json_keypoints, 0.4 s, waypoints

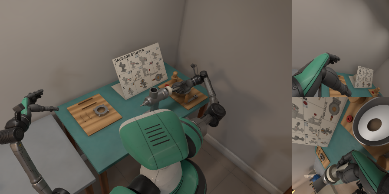R 342 -624 152, 42 91 7, 48 -15 -87, 8, tips 14 35 124, 23 52 124, 5 63 126, -10 43 56, -22 42 51. L 599 85 430, -9 -93 -34, -97 16 -18, 96, tips 15 12 123, 21 -106 124, 4 -106 125, -13 -107 122, -28 -104 102. Base. Camera -92 430 1070, 39 -64 -67, -83 -55 4
{"right": {"points": [292.1, -733.0, 142.7, 335.4, -622.2, 163.7, 348.8, -626.4, 139.4], "thumb": [14.2, 34.6, 123.7], "index": [22.7, 52.5, 123.8], "middle": [5.3, 62.9, 125.9], "ring": [-10.3, 43.3, 56.0], "little": [-22.2, 42.3, 50.7]}, "left": {"points": [609.5, 197.1, 471.6, 542.7, 94.1, 419.7, 655.3, 75.8, 440.9], "thumb": [15.0, 12.0, 123.1], "index": [21.1, -105.6, 124.2], "middle": [4.0, -106.2, 125.3], "ring": [-12.6, -106.9, 121.5], "little": [-28.1, -104.4, 102.2]}, "base": [0.0, 0.0, 0.000]}

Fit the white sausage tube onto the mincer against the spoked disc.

{"right": {"points": [306.6, -727.6, 153.8, 344.1, -613.6, 163.7, 353.5, -617.0, 146.1], "thumb": [15.0, 52.2, 117.6], "index": [21.9, 49.0, 122.3], "middle": [5.2, 44.4, 116.8], "ring": [-10.7, 42.5, 55.8], "little": [-21.9, 42.4, 50.7]}, "left": {"points": [609.1, 197.3, 472.0, 542.4, 94.3, 420.1, 654.9, 76.0, 441.3]}, "base": [-0.3, -0.3, 0.000]}
